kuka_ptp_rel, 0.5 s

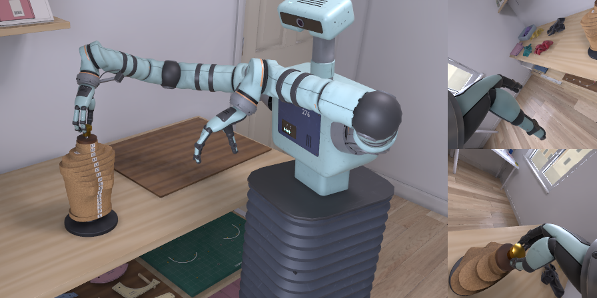R joints 68 63 -33 72 121 -94 1, 602 -315 1079, -1 0 -100, 69 73 0, 26, tips 12 21 105, 18 60 106, 3 58 105. L joints 117 69 -78 127 113 -99 116, 431 119 1156, 0 0 -100, -100 0 0, 81, tips 13 10 103, 18 -89 104, 3 -90 105. Torso joints 256. Base. Camera 984 1028 1668, -48 -77 -42, -86 51 6

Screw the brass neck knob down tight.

R: PTP_REL {A1 4.36, A2 4.29, A3 -12.69, A4 17.94, A5 -28.43, A6 -3.43, A7 73.08}
R: GRIP(10.9)
R: SET_thumb({thumb_x 0.7, thumb_y 0.7, thumb_z -1.1})
R: SET_middle({middle_x 0.2, middle_y -1.0, middle_z -0.1})
L: PTP_REL {A1 -0.53, A2 -0.21, A3 -0.14, A4 -0.14, A5 -0.57, A6 0.27, A7 -0.11}
SET_torso({t1 2.1})
